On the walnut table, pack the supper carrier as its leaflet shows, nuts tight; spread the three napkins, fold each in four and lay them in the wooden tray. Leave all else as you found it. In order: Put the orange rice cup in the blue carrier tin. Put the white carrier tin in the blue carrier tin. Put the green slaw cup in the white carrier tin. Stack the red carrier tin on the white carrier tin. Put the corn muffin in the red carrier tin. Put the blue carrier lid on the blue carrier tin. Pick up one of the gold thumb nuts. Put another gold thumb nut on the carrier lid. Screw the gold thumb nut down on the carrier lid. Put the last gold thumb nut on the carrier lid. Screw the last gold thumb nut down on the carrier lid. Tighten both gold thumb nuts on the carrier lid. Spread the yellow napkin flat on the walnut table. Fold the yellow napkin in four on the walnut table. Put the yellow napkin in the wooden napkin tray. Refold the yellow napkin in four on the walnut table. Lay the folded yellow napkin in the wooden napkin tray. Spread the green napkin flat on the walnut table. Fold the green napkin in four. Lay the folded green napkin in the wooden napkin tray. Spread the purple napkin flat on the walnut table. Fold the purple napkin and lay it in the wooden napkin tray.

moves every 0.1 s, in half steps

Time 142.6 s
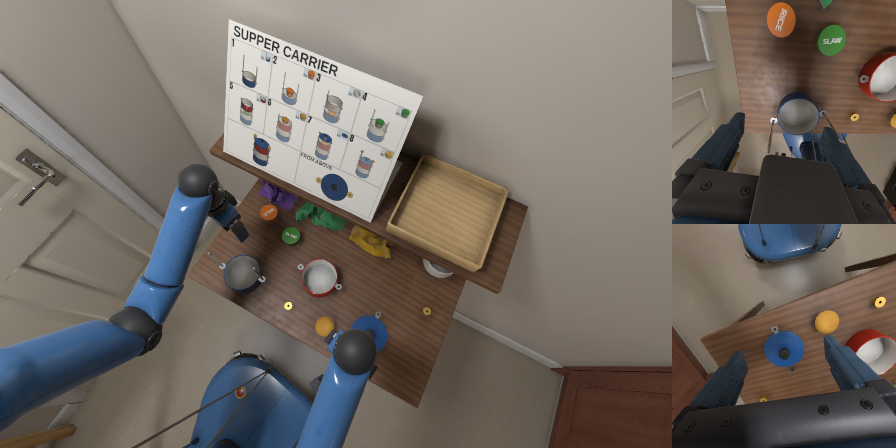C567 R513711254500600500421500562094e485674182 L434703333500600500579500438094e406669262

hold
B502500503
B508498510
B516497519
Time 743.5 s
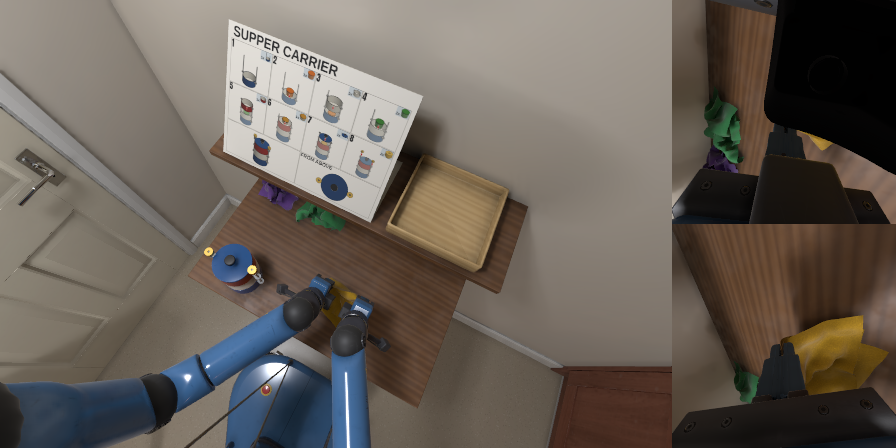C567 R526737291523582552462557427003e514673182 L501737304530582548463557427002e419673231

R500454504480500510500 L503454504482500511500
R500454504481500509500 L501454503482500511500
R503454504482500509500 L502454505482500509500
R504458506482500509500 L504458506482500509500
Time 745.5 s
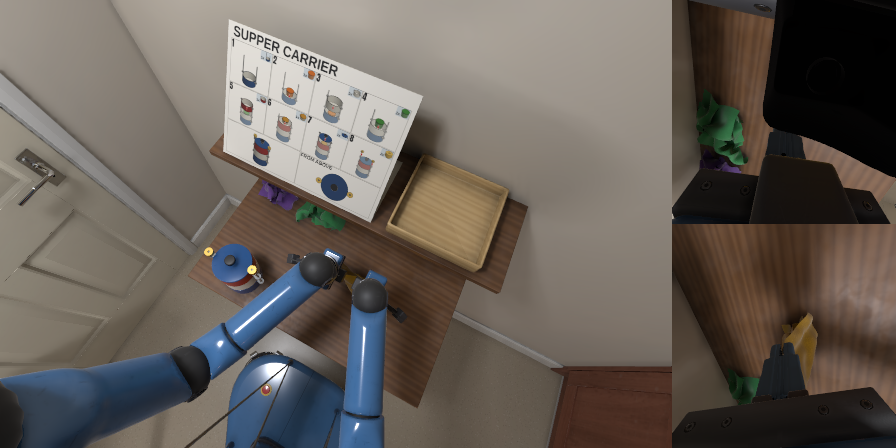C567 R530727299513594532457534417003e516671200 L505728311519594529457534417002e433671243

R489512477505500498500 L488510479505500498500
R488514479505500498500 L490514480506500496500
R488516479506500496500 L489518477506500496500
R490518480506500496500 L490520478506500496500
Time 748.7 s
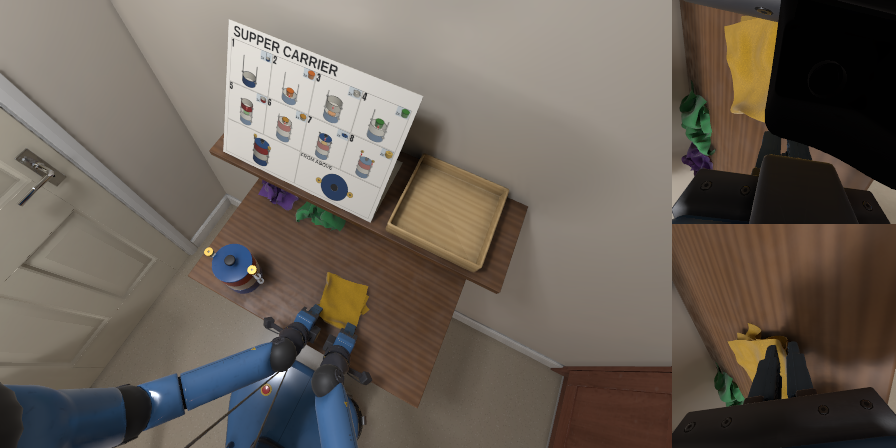C567 R517753273527577558465564432012e517672170 L492753286533577555465564432012e407672226

hold
R500500500500500500508 L500500500500500500508
hold
hold
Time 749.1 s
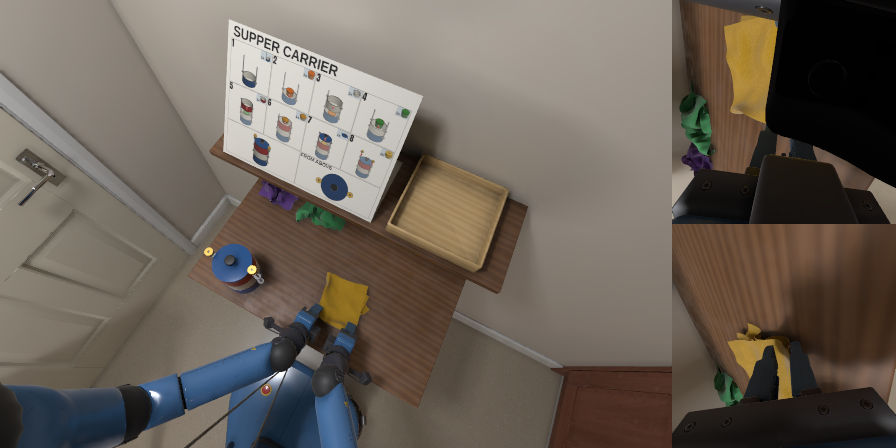C567 R517753273527577558465564432020e517672170 L492753286533577555465564432020e407672226

R500498500
hold
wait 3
R499498497 L499498497
R496496494497500501500 L496494494497500501500
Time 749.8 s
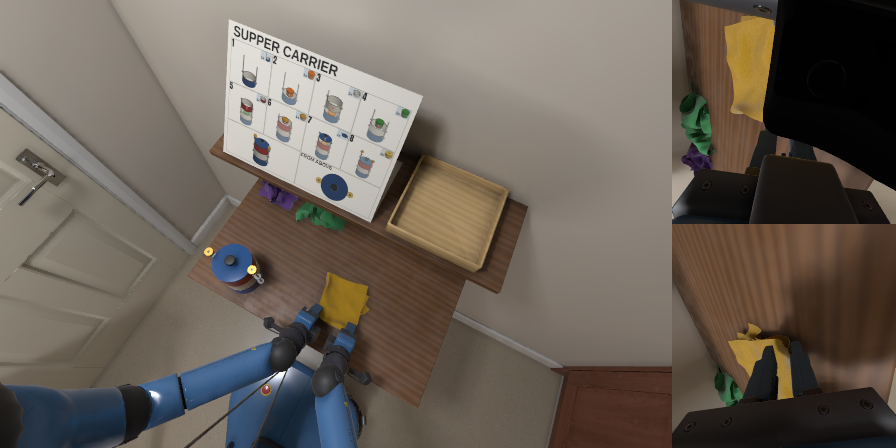C567 R517753273526577558465564432020e517672169 L492753286533577555465564432020e407672226

R493492490496500503500 L493492490495500502500
R494490489495500502500 L493492488495500502500
R493490486495500502500 L493490486496500503500
R493490486495500502500 L493490486494500504500
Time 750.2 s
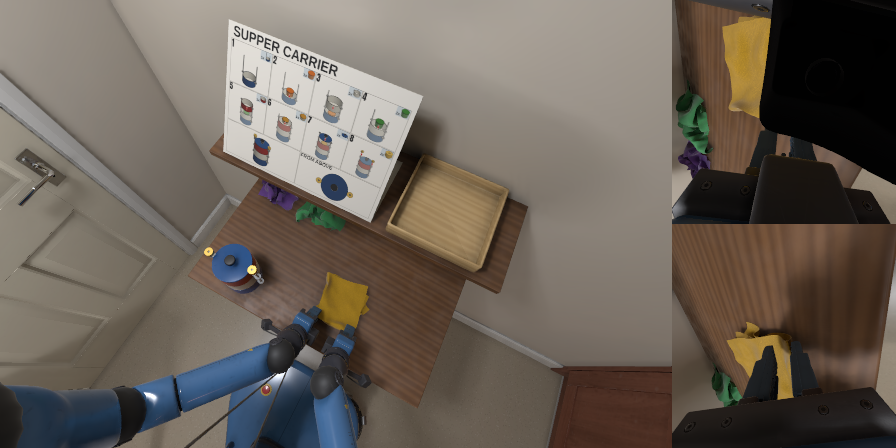C567 R515751271525579556464561430020e518672167 L490751283532579553464561430020e405672225

R494488489494500504503 L496488489494500504500
R497484496490500507500 L497484496491500505500
R500482500486500507505 L499480502486500507504
R504476506482500509500 L502478505482500509500
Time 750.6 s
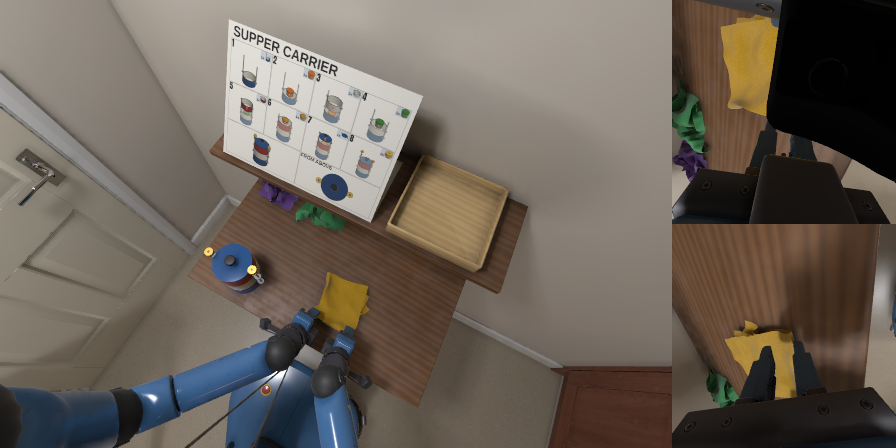C567 R515748269522584550461554425025e518672167 L490748282528584547462554425020e404672224

R506474511479500512500 L507474510479500512507
R505474513477500511500 L507472512477500511500
R506474511477500511505 L506474511477500511504
R506474511480500510500 L506474511479502512500
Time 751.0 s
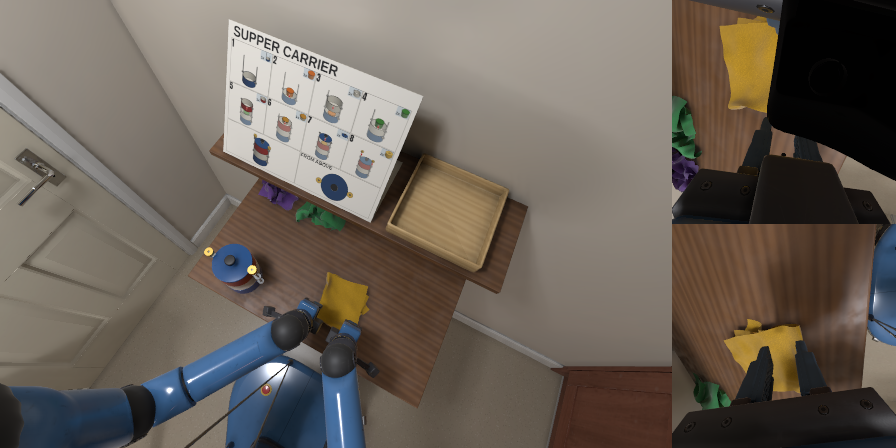C567 R516743271515592537458540418030e515673173 L491743284522592534458540419030e411673226

R507476510481500509500 L507476510482500511500
R504482506486502507500 L504484506486500507500
R502490505491502505500 L502490505491500505500
hold
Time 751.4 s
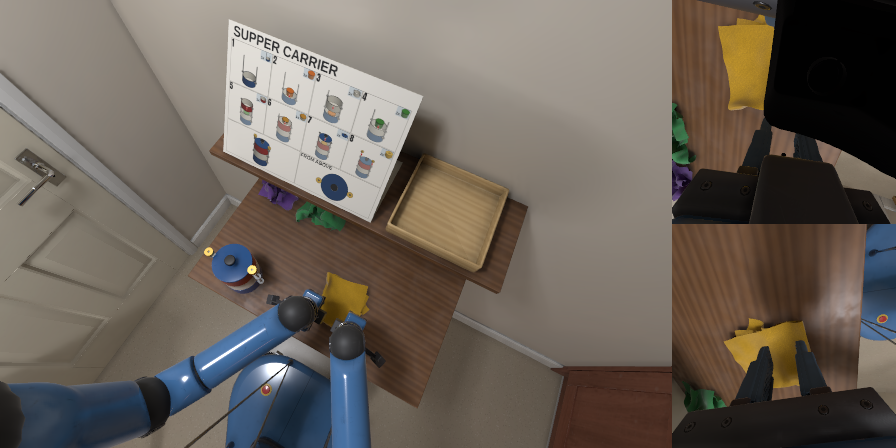C567 R517738273509596525455527415030e515673180 L492739286516596522455527415030e417673230

hold
hold
hold
R503498499499502502500 L498498499
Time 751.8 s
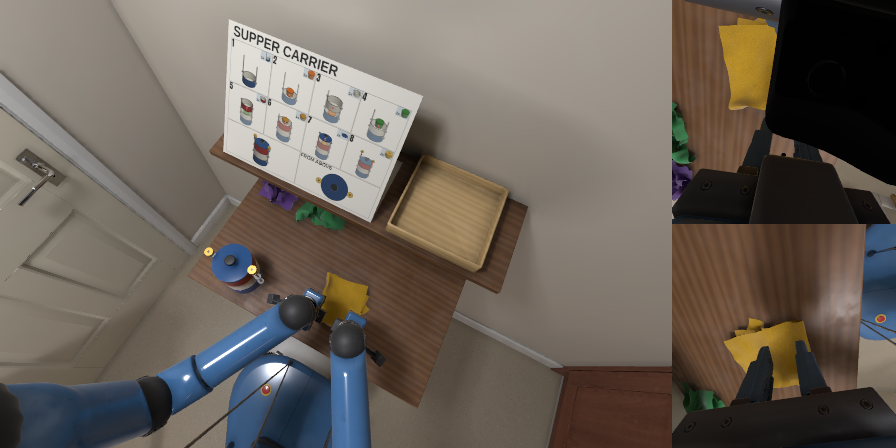C567 R517738274509597524455526414030e514673180 L492738286515597521455526414030e417673230

R504498502500504504500 L498496499
R505496503501508507500 L497492501
R507494503500512509500 L495486502
R509494504500516513500 L493482501
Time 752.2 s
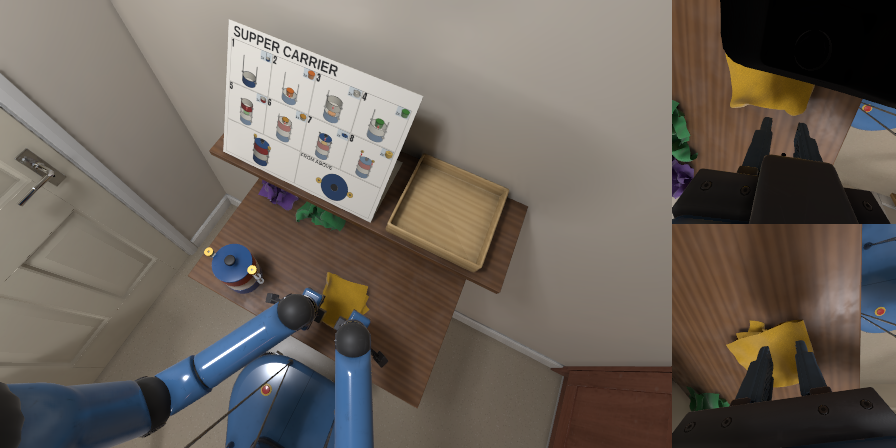C567 R518737274506597524449523417030e514673180 L491736286515597521455526414030e416673229

R511492505501520516497 L491478500
R515492505500524518500 L490476502
R515492505500524520500 L490476502501500503500
R514492507500524520500 L490476502
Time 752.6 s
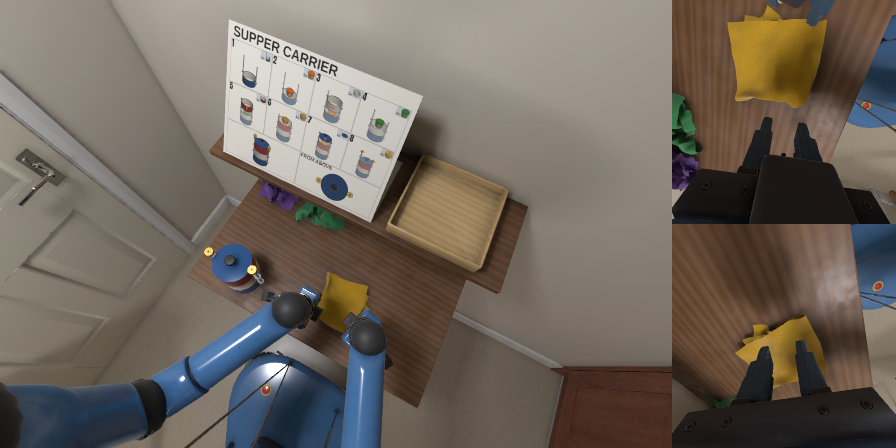C567 R521736275496597524433515427030e514673182 L489731287514597521455526414030e415673228

R514490507500524520500 L492476503
R514490507500522520500 L490476502
R514490507500522518496 L490476502502498501500
R514490507500524518500 L490476502
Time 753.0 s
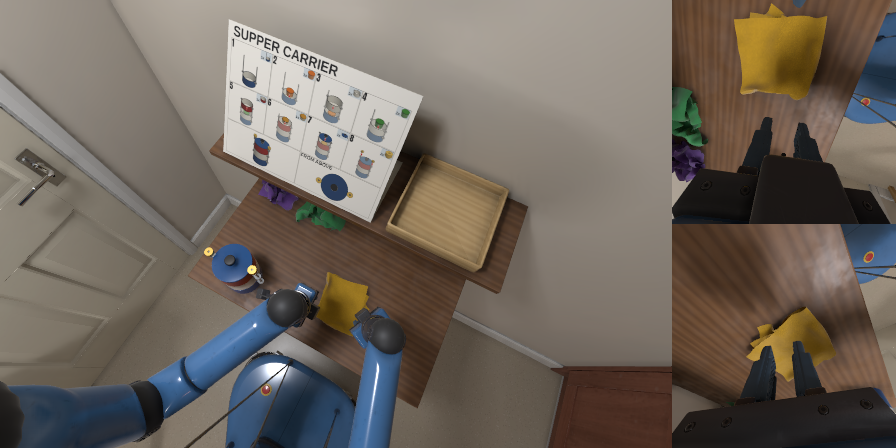C567 R524734277486596525420504441024e515673184 L487726287514597522456526414030e414673228

R514490507500524520500 L491476500
R514490507500522520500 L490476502499500502500
R514490507500522518500 L492476503
R514492507500524520500 L492476503
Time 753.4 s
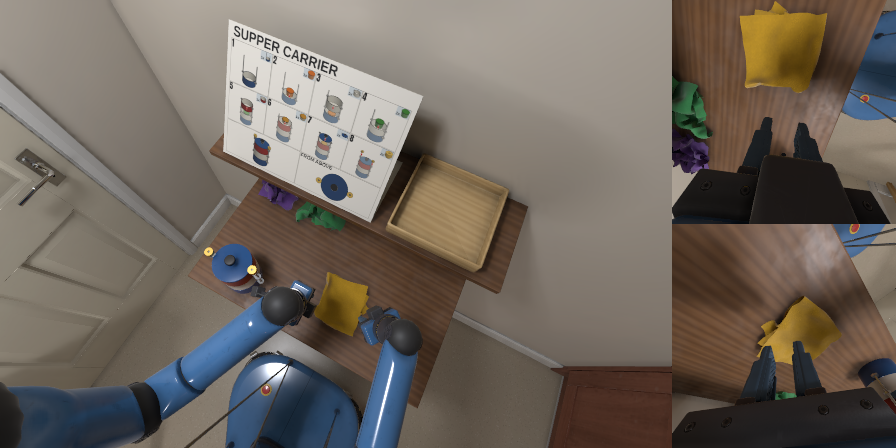C567 R527732278477593529411492456024e516673186 L485721288513597522455526414030e414673227

R516492508500524520496 L490478502502500501500
R514492509500522520500 L493480501
R511494510500522520500 L494484499
R509496513497522521500 L496490500
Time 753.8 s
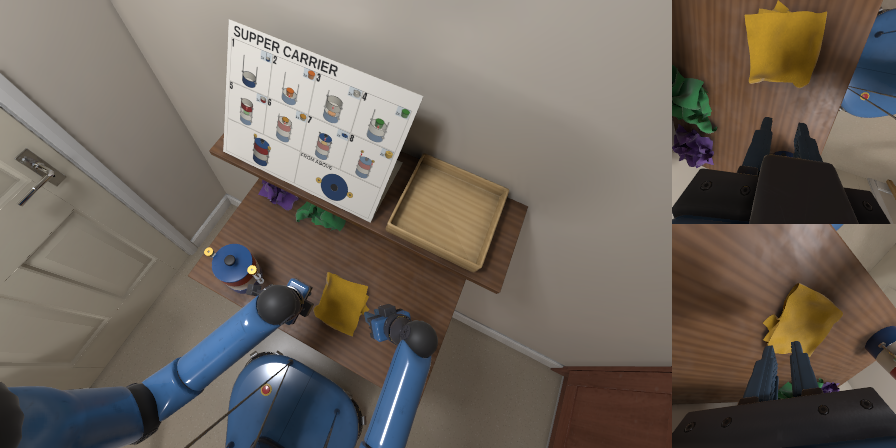C567 R530730280468589533407477472020e517673188 L483716288513597523455526414030e413673227

R508500515494520522500 L497496501
R507502519494518522500 L499498502
R506506520493518523500
R506506520493518523500
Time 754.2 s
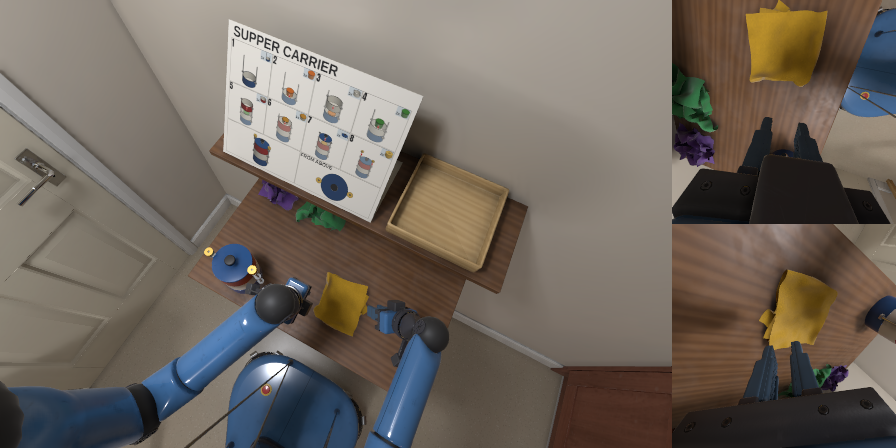C567 R532731284458584534409460487020e520672193 L483716288513597523455526414030e413673227

R504506520493518523500
R504504520493518523500
R504504520493518523500
R504506520493518523500
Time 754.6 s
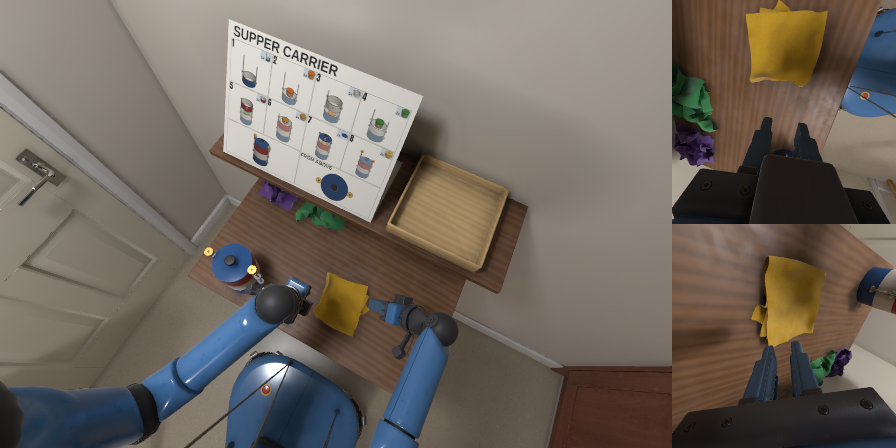C567 R533732289448577537417444502020e524671199 L483716288513597523455526414030e413673227

R504504520494516522500
R506504520493516523500
R506506520493518523500
R505504522493518523500
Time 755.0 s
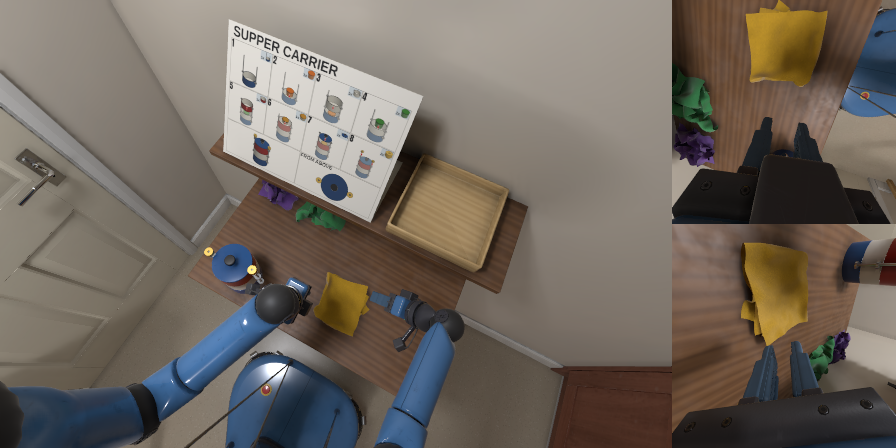C567 R534733293440569540430430515020e529669205 L483716288513597523455526414030e413673227

R506504520493518523500
R506504520493518523500
R504504520494516522500
R504502515494514517500
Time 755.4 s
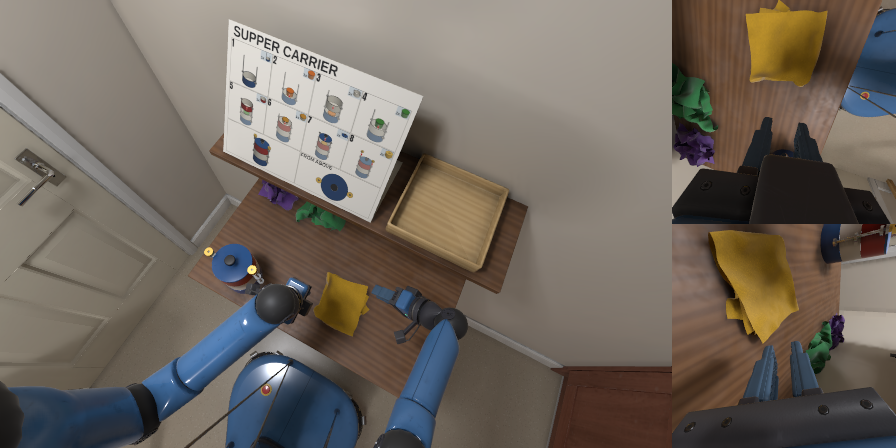C567 R535734298434560545446420527020e534666211 L483716288513597523455526414030e413673227

R504502511496512514500
R503502508498508508500
R502502505497504505500
hold
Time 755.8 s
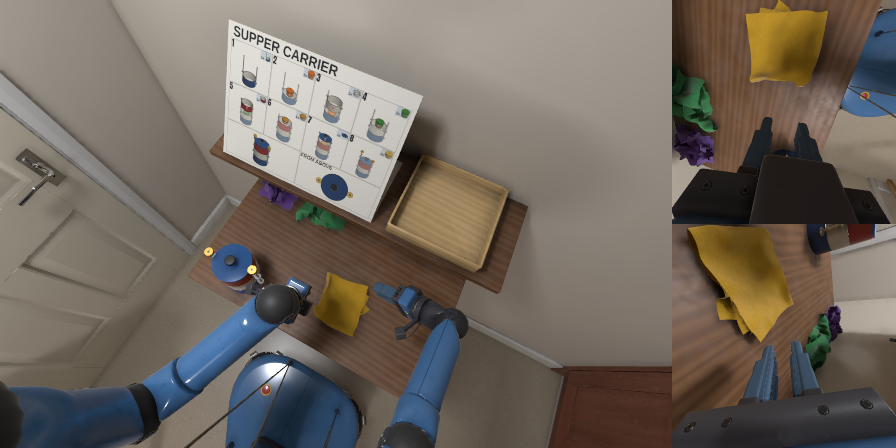C567 R536735300433556548454417533020e536665213 L483716288513597523455526414030e413673227

hold
hold
R500504500 L500504500
R500516500e498518499 L500518500e502518501
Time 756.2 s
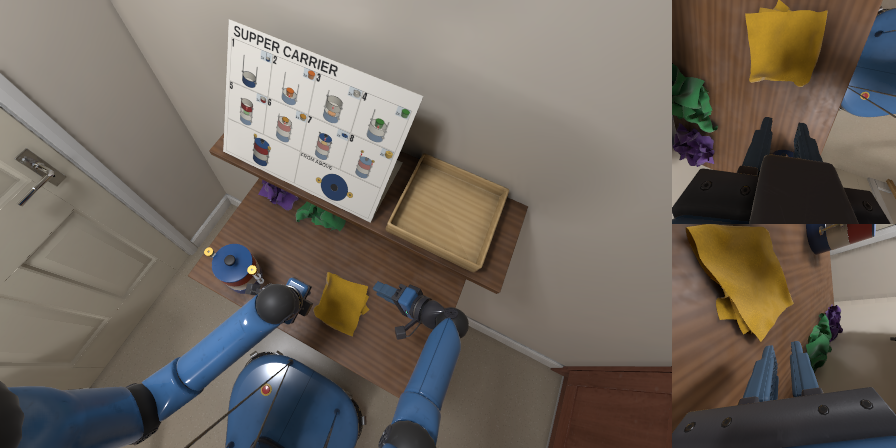C567 R536735300433556548455417533020e536664214 L483716288513597523455526414030e413673227

R500532500e499538497 L500534500e502536501
R498544499e498546499 L500542500e502544501
R500544500e502542501 L500542500e500542500
R500538500e498542499 L500540500e502542501
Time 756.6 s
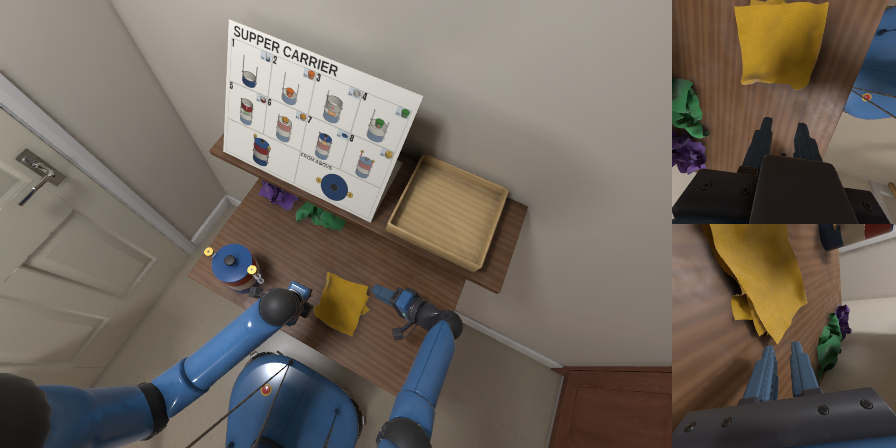C567 R536745300432556548455417533020e536673214 L483726288513597523455526414030e413681227

R500524500e497532496 L500526500e502530501
hold
R500500500
hold
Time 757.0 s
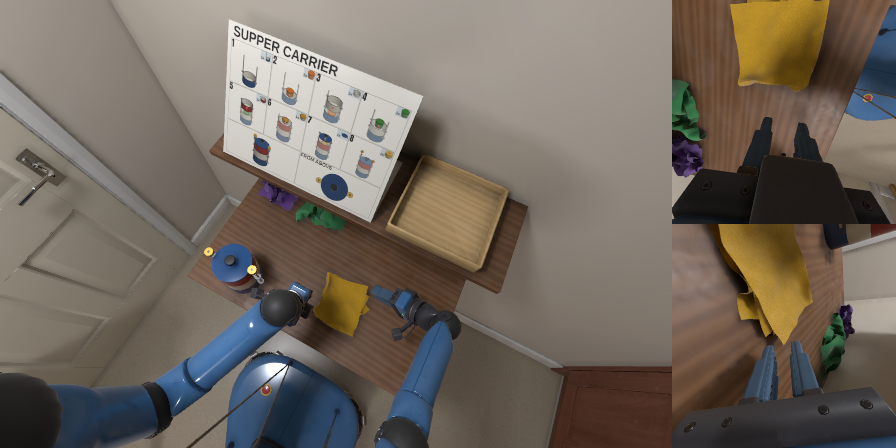C567 R536747300433556548454417533020e536677213 L483728288513597523455526414030e413685227

hold
hold
R497502501
R494504504
R490506507
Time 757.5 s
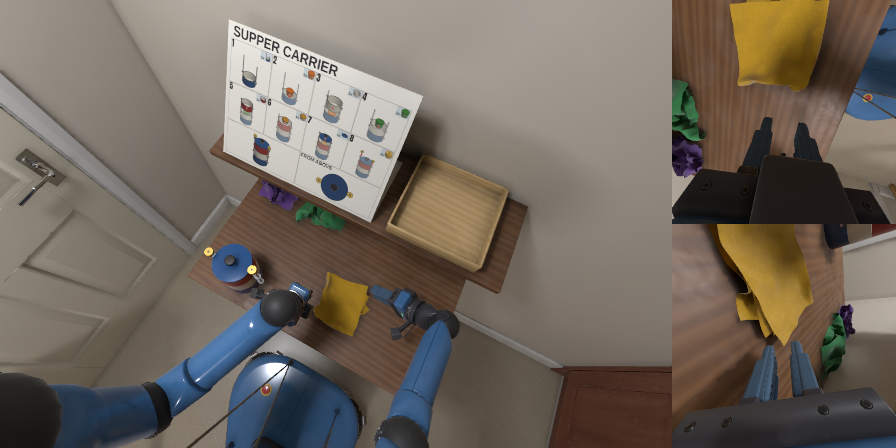C567 R535748301433556548454417533020e536677214 L483728288513597523455526414030e413685227

R487508509
R484510510
R484510510
R486508511
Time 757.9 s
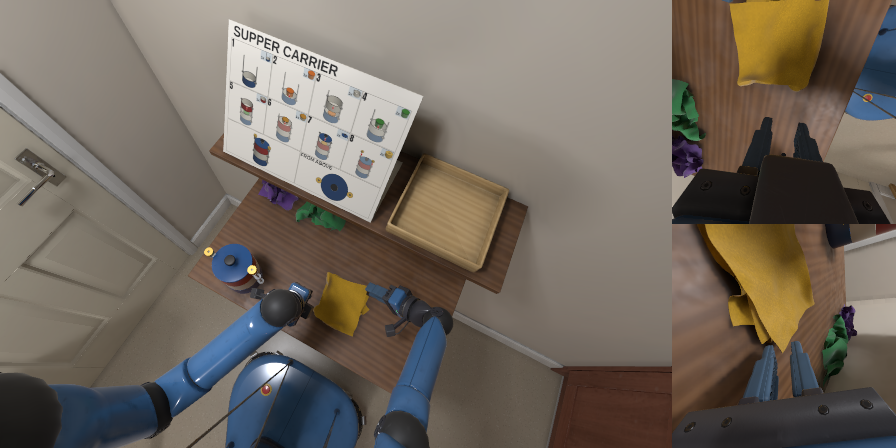C567 R532750303432556548454417533020e536676216 L483728288513597523455526414030e413685227

R487508509
R485508508
R487508509
R490506507
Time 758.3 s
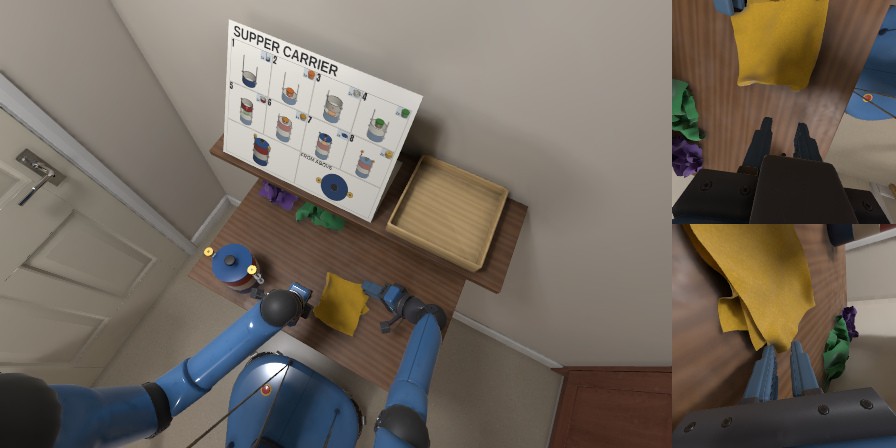C567 R529752305432556548455417533020e536675219 L483728288513597523455526414030e413685227

R493504506
hold
hold
hold
R498500499500500500495
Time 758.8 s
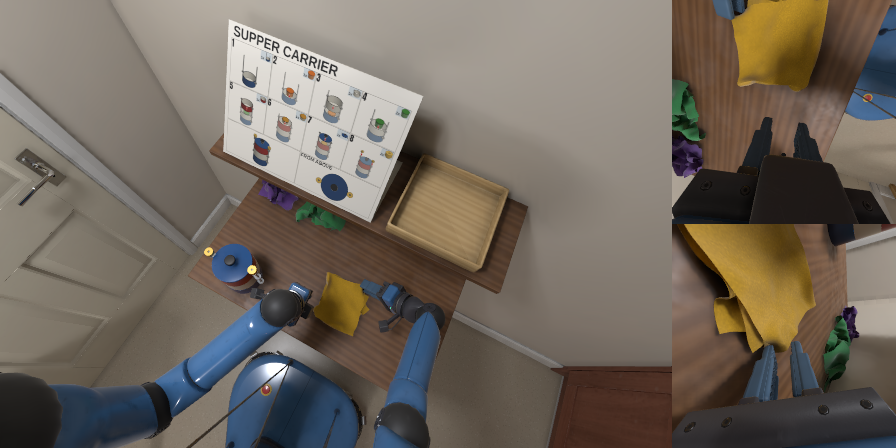C567 R528752306433556548454417533020e536674220 L483728288513597523455526414030e413685227

hold
R500500500500500500495
R500500500500500500495
hold
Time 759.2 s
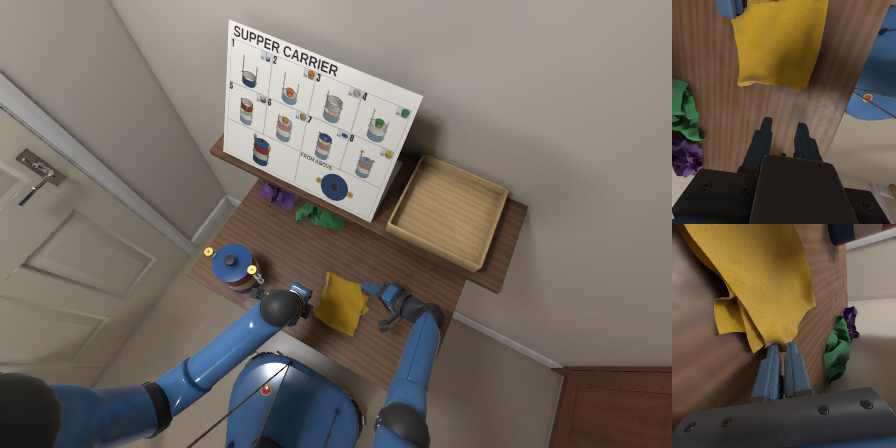C567 R528753306433556548454417533009e536674220 L483728288513597523455526414030e413685227

R500500500500500500497
hold
R500498500500500500497
hold
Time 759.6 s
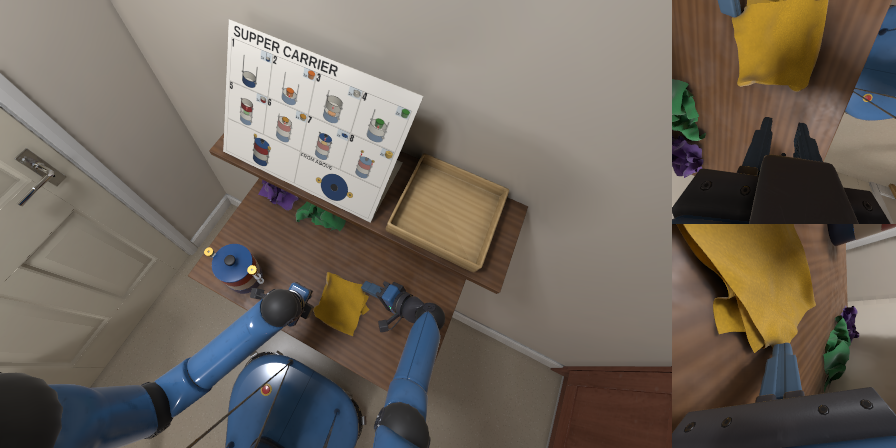C567 R528752306433556548454417533000e536674220 L483728288513597523455526414030e413685227

hold
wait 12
R502500496500500500510
R504500495500500500509
R509498495
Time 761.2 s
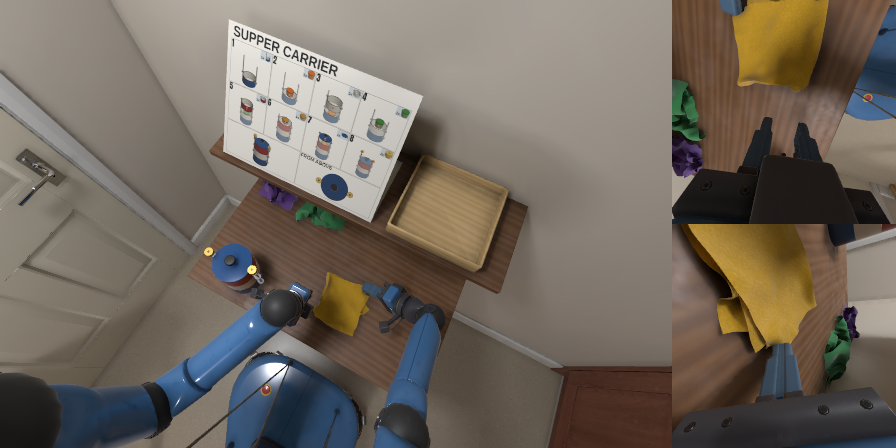C567 R528753305433556548454417533000e536674219 L483728288513597523455526414030e413685227

R511496494500500500513
R511496492
R511496492500500500511
R511498492
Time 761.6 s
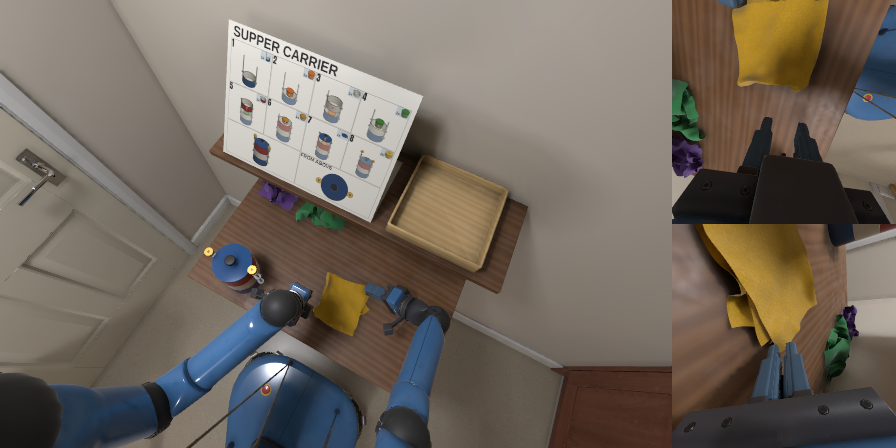C567 R531752304433556548454417533008e536675218 L483728288513597523455526414030e413685227

R511498492500500500516
R511498492
R511496492
R507498494
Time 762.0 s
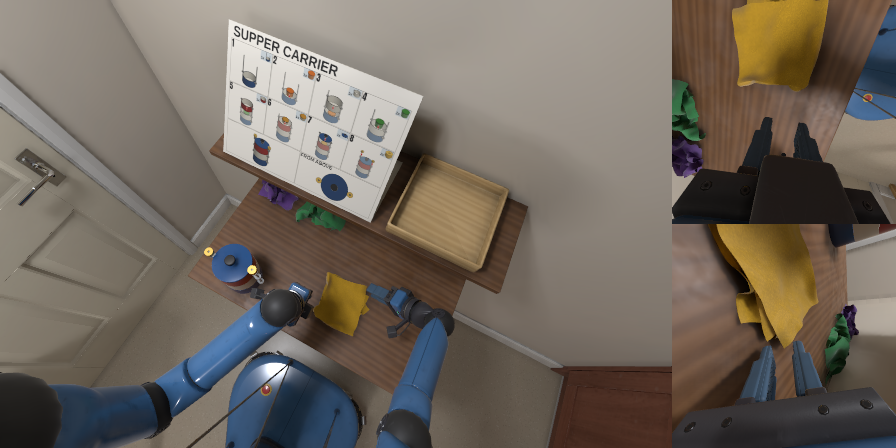C567 R533751302433556548454417533024e537675217 L483728288513597523455526414030e413685227

R506498496
hold
R500500500500500500503
R498500499
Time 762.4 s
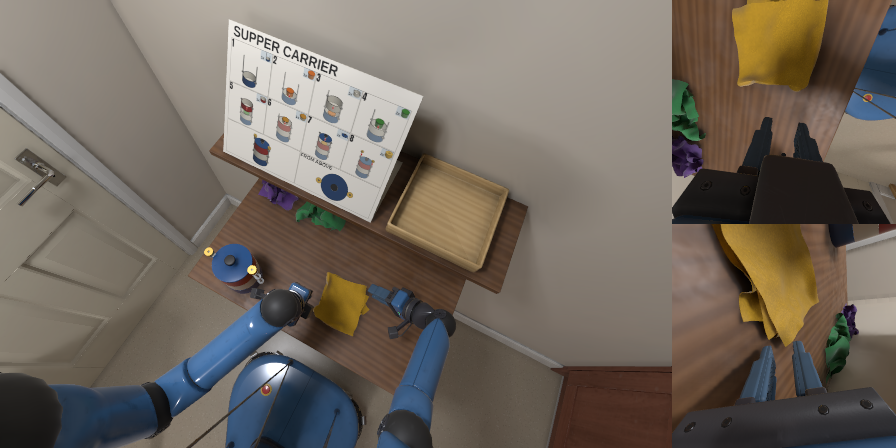C567 R534751301433556548454417533024e537675217 L483728288513597523455526414030e413685227

hold
hold
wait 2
R499502502
R499504502
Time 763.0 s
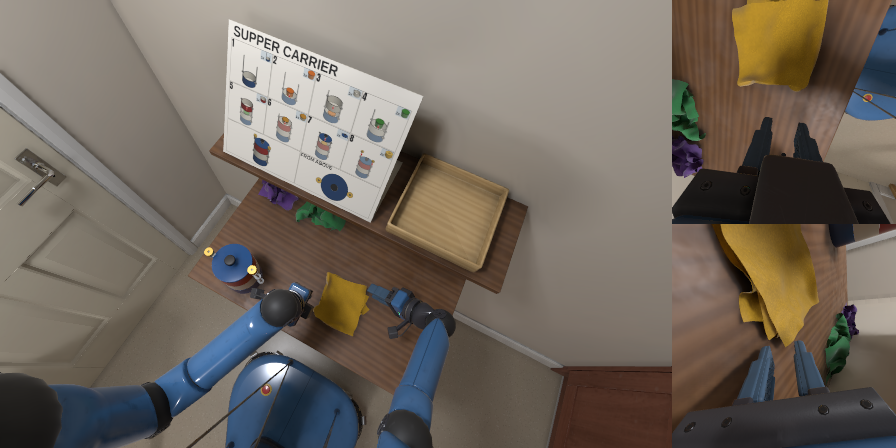C567 R534751302433556548454417533027e537675217 L483728288513597523455526414030e413685227

R497506501
R495508502
R494506504
R491504505
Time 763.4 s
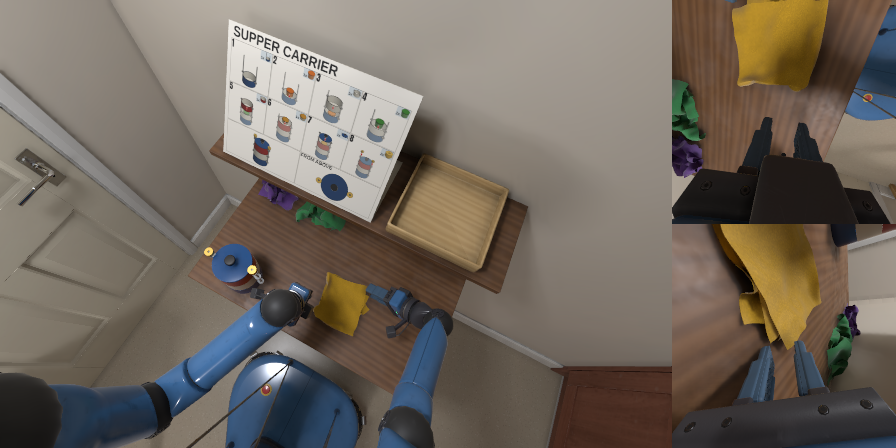C567 R533753302432556548455417533027e538674218 L483728288513597523455526414030e413685227

R489502508
R487500509
R485500508
R485500508
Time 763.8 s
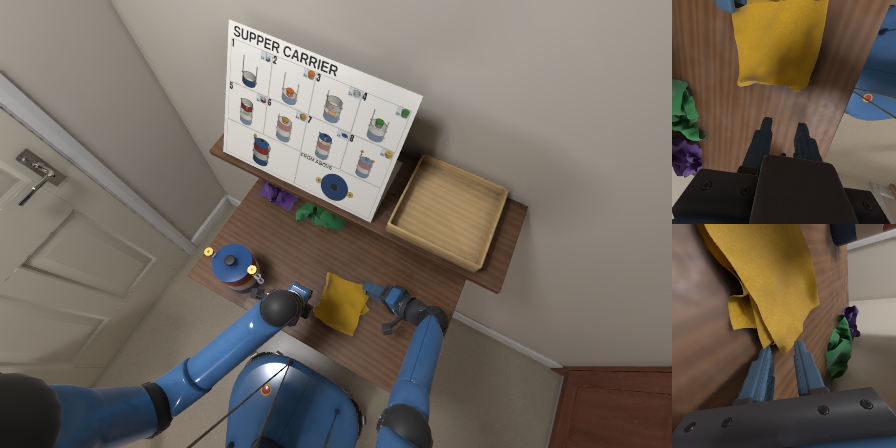C567 R530753304433556548454417533027e537674219 L483728288513597523455526414030e413685227

R487500509
R487500509
R484500510
R485500508
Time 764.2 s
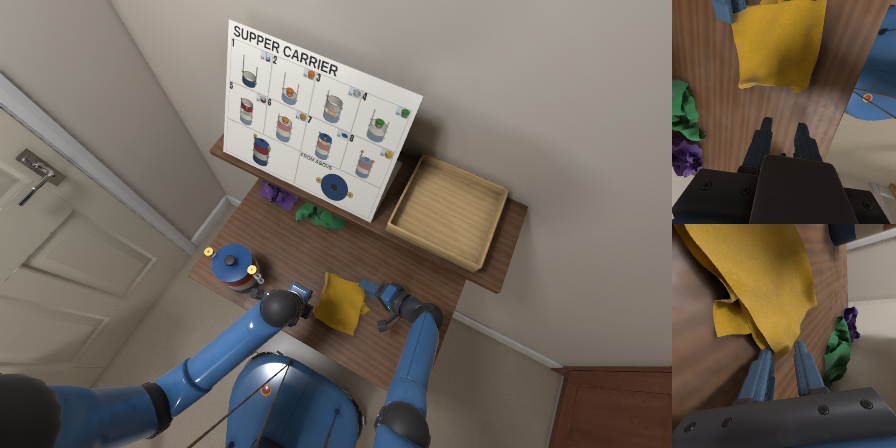C567 R527753306433556548454417533027e536674221 L483728288513597523455526414030e413685227

R489500508
R493500506
hold
hold
hold
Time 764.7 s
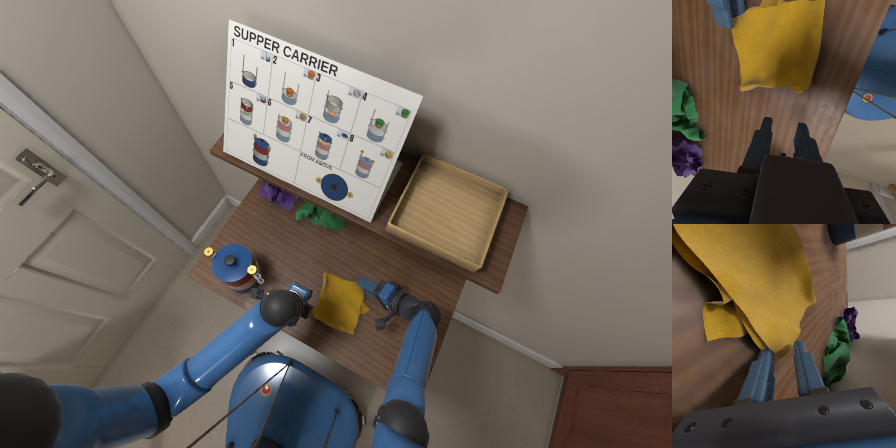C567 R526753307433556548454417533027e535674221 L483728288513597523455526414030e413685227

R500500500500500500495
hold
R500500500500500500495
hold
R500500500500500500494
hold
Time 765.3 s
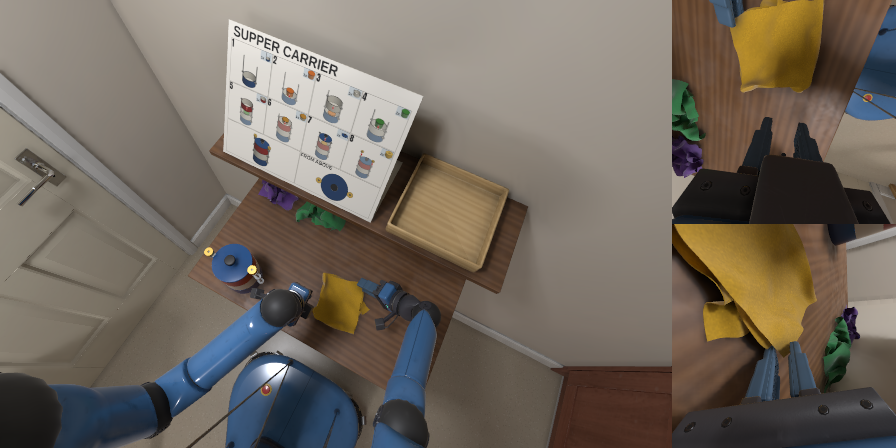C567 R526753307433556548454417533016e535674221 L483728288513597523455526414030e413685227

hold
hold
R500500500500500500495
R501500498
R503500499500500500497
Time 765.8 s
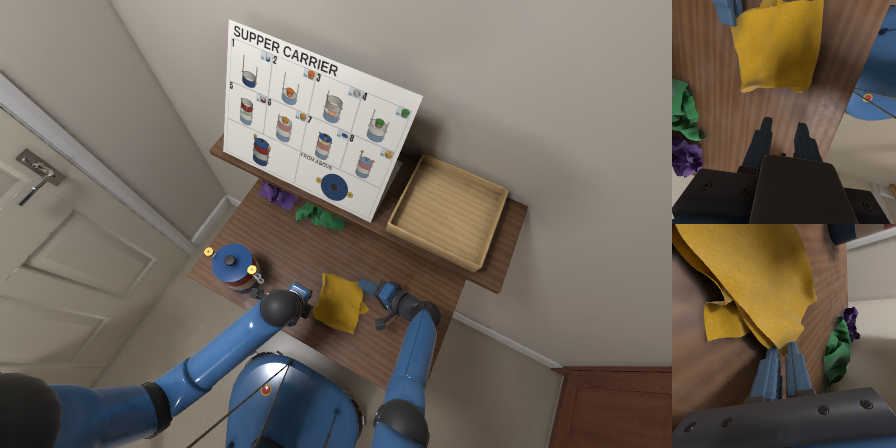C567 R526753307433556548454417533011e535674221 L483728288513597523455526414030e413685227

hold
R500498500500500500497
hold
hold
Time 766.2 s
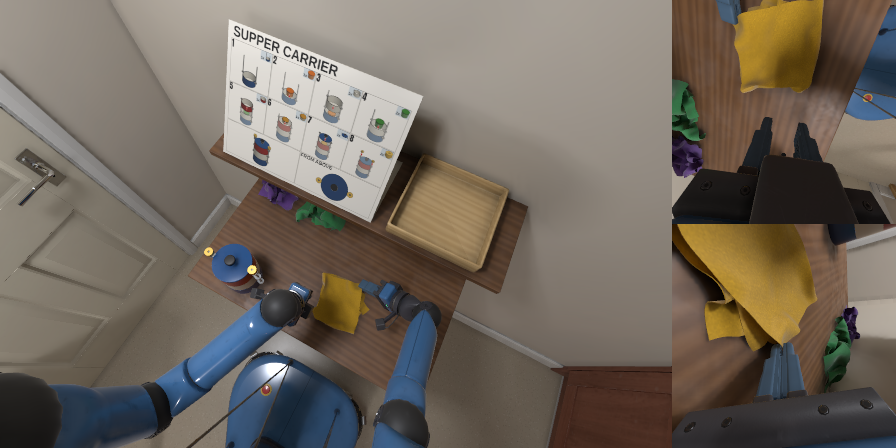C567 R526753307433556548454417533002e535674221 L483728288513597523455526414030e413685227

hold
R500500500500500500497
hold
hold
R500500500500500500504
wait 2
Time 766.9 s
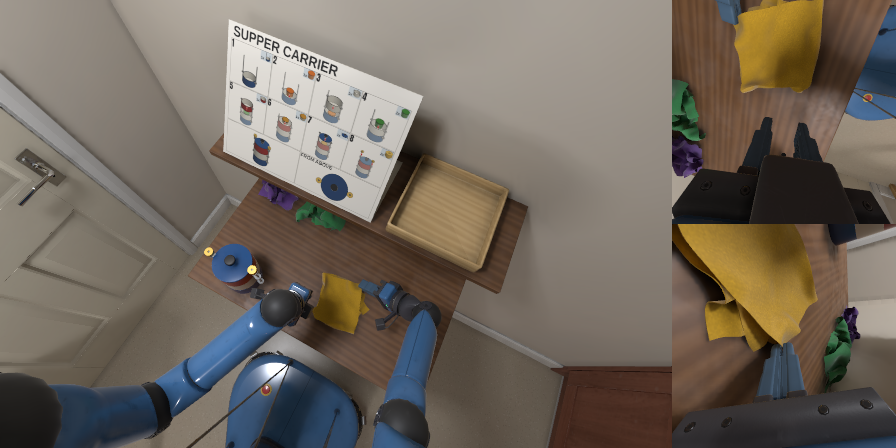C567 R526753307433556548454417533002e535673221 L483728288513597523455526414030e413685227

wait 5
R501496498
R501490498
R500486496
R501480494
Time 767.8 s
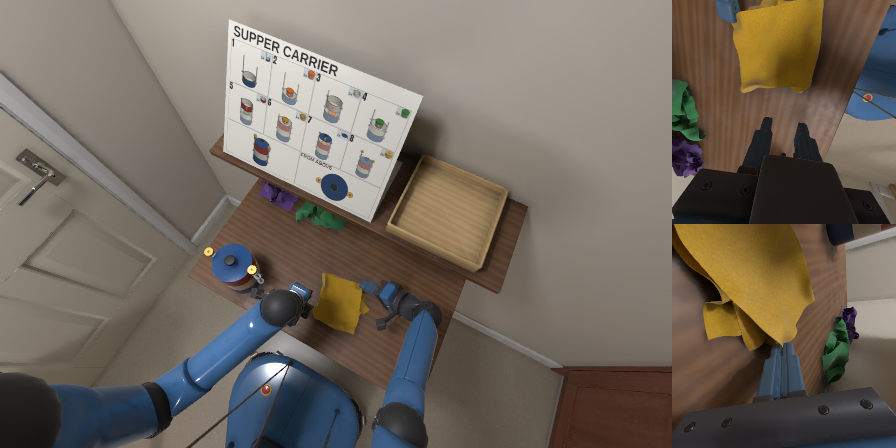C567 R526752307433557548454418533002e534675219 L483728288513597523455526414030e413685227

R502470492
R501466489
R501462489
R501460489502502501500
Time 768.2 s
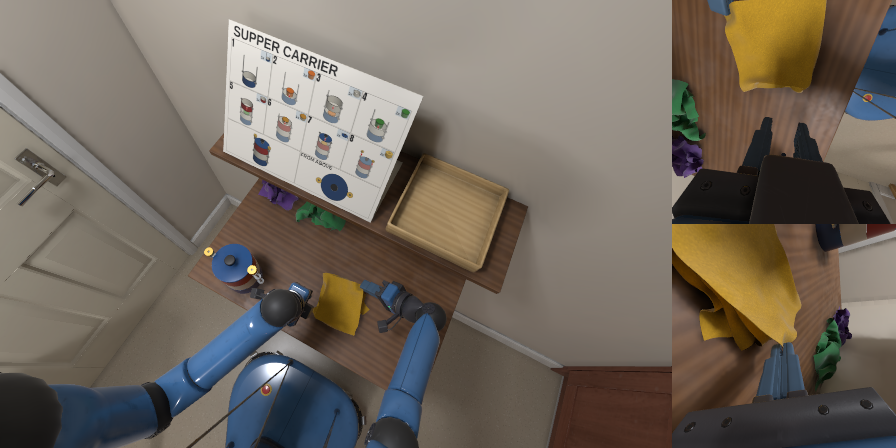C567 R526746305433557548454418533002e531678212 L483728288513597523455526414030e413685227

R501456487
R501454483500502500500
R500450480500504500500
R501448478501504503500
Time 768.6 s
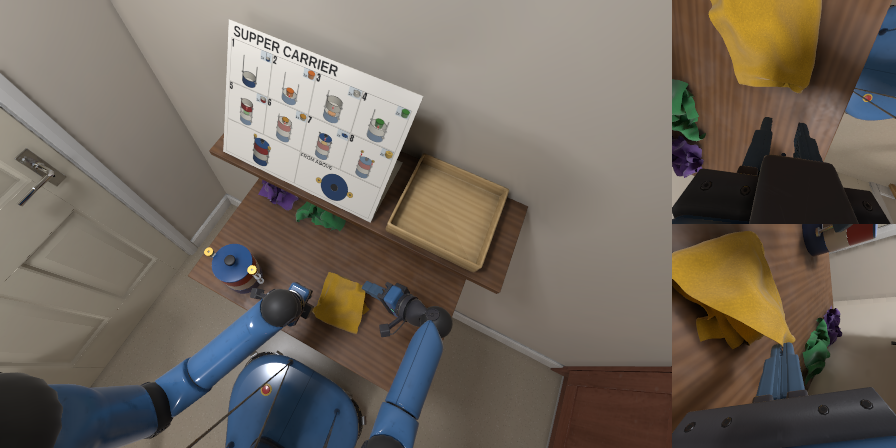C567 R527734301434557550455418534002e527682204 L483728288513597523455526414030e413685227

R501448478501506503500
R501446478500506500500
R501446478500504500500
R501448478499504502500
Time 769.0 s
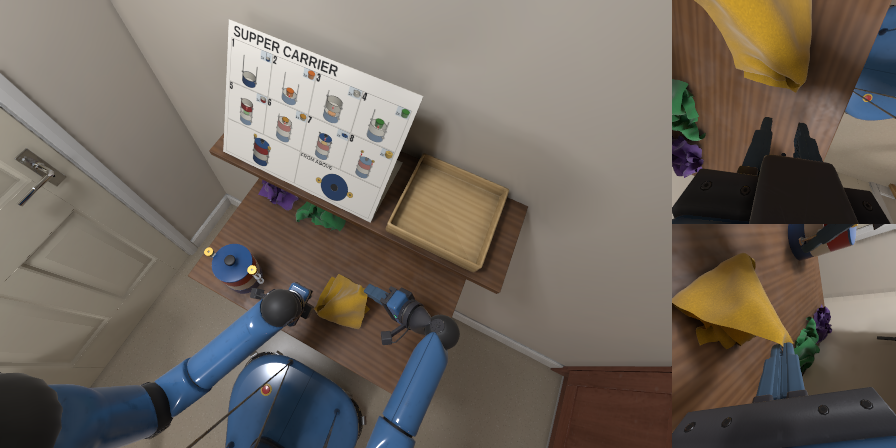C567 R528722296436557553456418536002e524684197 L483728288513597523455526414030e413685227

R501448478499506502500
R502446481502506501500
R503444484502506501500
R502444486501506503500
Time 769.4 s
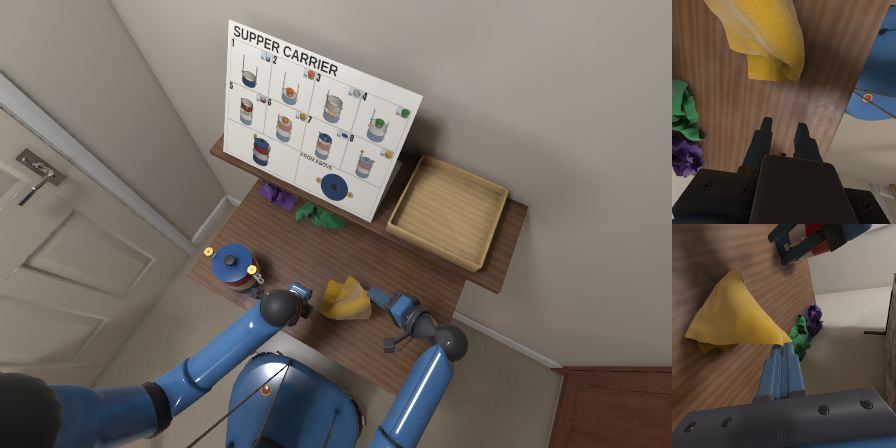C567 R528710292439556556459417538002e521685192 L483728288513597523455526414030e413685227

R501442487503506504500
R502442490505504504500
R504440495505506504500
R506438496505506504500
